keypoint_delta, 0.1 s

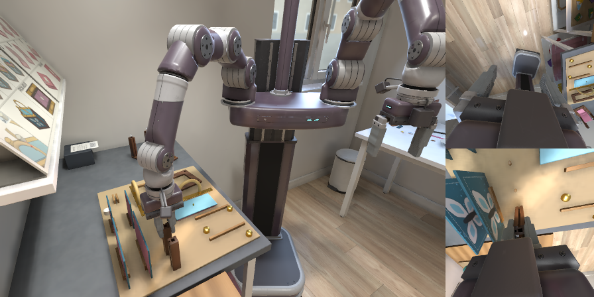R -147 482 465, 0 100 0, 86 0 52, 21. L 417 254 501, 0 100 0, -100 0 -1, 94. Base. Camera 578, 1 45 89, 100 -1 0

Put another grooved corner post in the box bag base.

R500487500518500511481501489 L500500500500500500500500500 B500500500
